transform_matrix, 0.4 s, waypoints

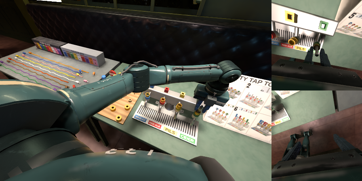R 309 -368 384, 0 0 -100, 0 -100 0, 110. L 515 -58 162, 0 0 -100, 11 -99 0, 22. Base. Head 32 45. Camera 99 43 586, 60 37 -71, 52 -85 0
right matrix: 1.000 0.000 0.000 0.309 0.000 -1.000 0.000 -0.368 0.000 0.000 -1.000 0.384; gripper: 0.110
left matrix: 0.994 0.109 0.000 0.515 0.109 -0.994 -0.003 -0.058 0.000 0.003 -1.000 0.162; gripper: 0.022
base: 0.000 0.000 0.000
head: 0.551 0.786

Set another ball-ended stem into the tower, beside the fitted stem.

right matrix: 1.000 0.001 0.000 0.309 0.001 -1.000 0.000 -0.368 0.000 0.000 -1.000 0.384
left matrix: 0.994 0.109 0.000 0.516 0.109 -0.994 -0.003 -0.058 -0.001 0.003 -1.000 0.168
head: 0.550 0.786
